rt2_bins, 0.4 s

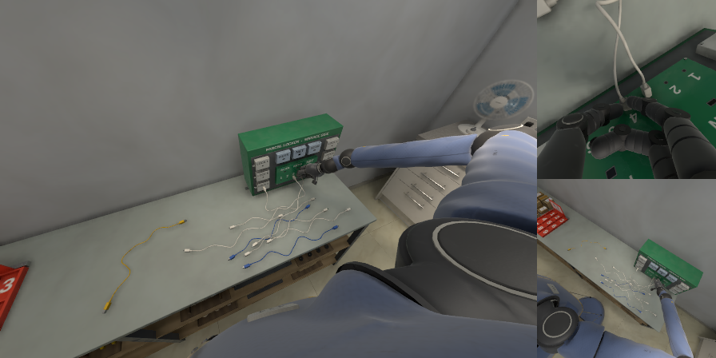R 766 -547 117, 62 17 -76, 36 80 47, 0, tips 0 -16 174, 15 9 175, -15 -25 119. Base. Head -24 47. Camera 128 -43 925, 62 -27 -73, -40 -92 0

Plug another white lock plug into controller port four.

0 128 128 128 128 128 128 244 128 99 135 128 159 143 128 128 128 128 128 128 128 128
